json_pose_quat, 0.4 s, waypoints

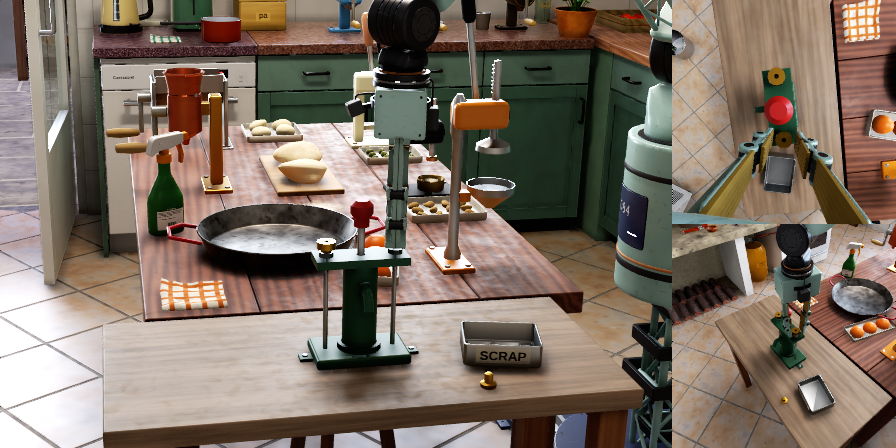R 763 433 984, 0 0 -100, -24 -97 0, 42. Camera 1190 2127 1562, -18 -93 -31, -98 18 1
{"arm": {"position": [0.763, 0.433, 0.984], "rotation": [0.000, -0.993, 0.122, -0.002], "gripper": 0.042}}

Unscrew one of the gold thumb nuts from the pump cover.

{"arm": {"rotation": [0.000, -0.928, 0.372, -0.002], "gripper": 0.012}}
